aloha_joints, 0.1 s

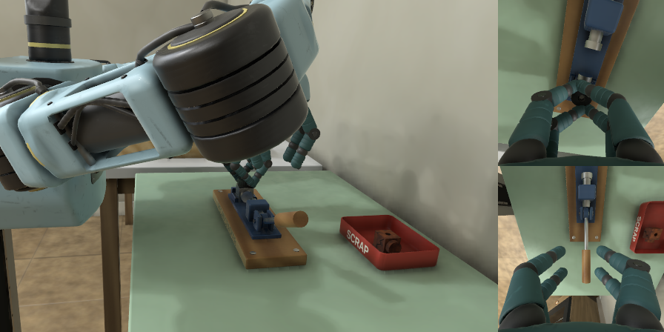R joints 114 49 -82 114 -65 106 -110, 381 -161 1036, 0 0 -100, 100 0 0, 43, tips 19 -29 131, 19 30 131, -19 29 131, -19 -29 131. L joints 106 30 -92 110 -76 91 -86, 395 51 933, 1 0 -100, -97 -22 -1, 0, tips 21 -1 127, 19 -7 131, -19 2 125, -19 7 129. Torso joints 588. Base. Camera 192 -729 1186, 25 93 -27, 97 -24 6
[1.844, 0.517, -1.602, 1.927, -1.321, 1.582, -1.508, 0.00, 0.021, -0.001, 0.127, 0.019, -0.007, 0.131, -0.019, 0.002, 0.125, -0.019, 0.007, 0.129, 1.985, 0.848, -1.438, 1.984, -1.126, 1.851, -1.926, 0.38, 0.019, -0.029, 0.131, 0.019, 0.030, 0.131, -0.019, 0.029, 0.131, -0.019, -0.029, 0.131, 0.588, 0.000, 0.000, 0.000]

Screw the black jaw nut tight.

[1.828, 0.517, -1.584, 1.930, -1.329, 1.595, -1.710, 0.00, 0.019, -0.021, 0.112, 0.019, 0.034, 0.095, -0.019, 0.031, 0.101, -0.019, -0.030, 0.098, 1.986, 0.850, -1.438, 1.987, -1.125, 1.851, -1.924, 0.38, 0.019, -0.029, 0.131, 0.019, 0.029, 0.131, -0.019, 0.030, 0.131, -0.019, -0.029, 0.131, 0.588, 0.000, 0.000, 0.000]
